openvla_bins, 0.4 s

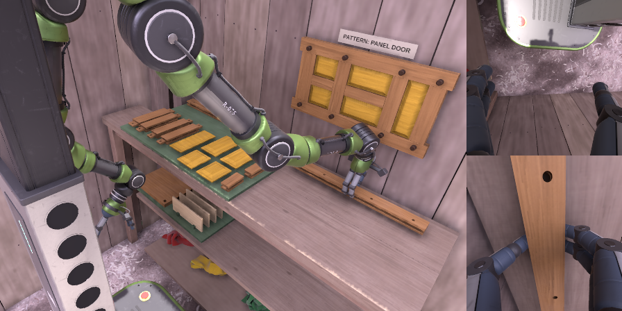R 414 116 1135, -8 84 53, -69 34 -64, 35, tips 0 -25 144, 12 27 146, -12 27 146. L -460 293 1265, -17 89 43, -68 21 -70, 126, tips 0 75 145, 12 -74 147, -12 -74 147. Base. Camera 1574, 5 -84 -54

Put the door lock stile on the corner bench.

127 133 131 128 128 128 44 128 106 138 128 148 135 128 148 135 128 128 128 128 128 128 255 128 128 128 128 128 128 128 128 128 128 128 128
